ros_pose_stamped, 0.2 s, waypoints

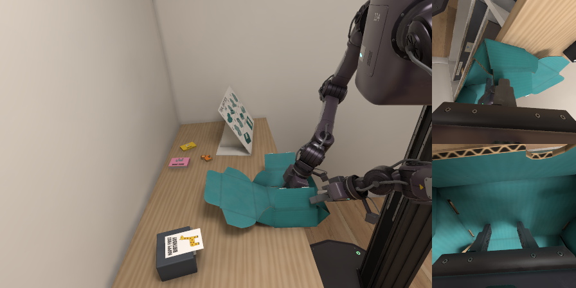R 328 47 838, 42 10 -90, -24 97 0, 49. L 231 143 927, 70 -23 -68, 64 63 44, 0. Base. Camera 323 746 1494, 30 -81 -50, -95 -29 -11
right_pose: {position: {x: 0.3281, y: 0.0465, z: 0.8376}, orientation: {x: -0.118, y: 0.968, z: 0.027, w: 0.220}}
right_gripper: {position: 0.0494}
left_pose: {position: {x: 0.2310, y: 0.1434, z: 0.9270}, orientation: {x: 0.426, y: 0.812, z: 0.067, w: 0.393}}
left_gripper: {position: 0.0000}
base: {forward: 0.0000, left: 0.0000, turn_left: 0.000}

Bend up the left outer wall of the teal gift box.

right_pose: {position: {x: 0.3278, y: 0.0446, z: 0.8237}, orientation: {x: -0.119, y: 0.969, z: 0.026, w: 0.217}}
right_gripper: {position: 0.0498}
left_pose: {position: {x: 0.2132, y: 0.1453, z: 0.9348}, orientation: {x: 0.427, y: 0.811, z: 0.064, w: 0.394}}
left_gripper: {position: 0.0013}
base: {forward: 0.0000, left: -0.0001, turn_left: 0.000}
